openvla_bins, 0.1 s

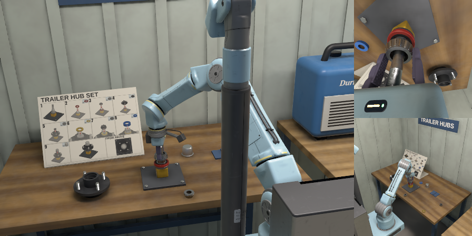R -66 141 1419, 5 92 39, -11 39 -91, 50. Base. Camera 791, -4 -92 -39

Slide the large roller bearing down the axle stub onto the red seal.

128 128 128 128 128 128 252 128 128 128
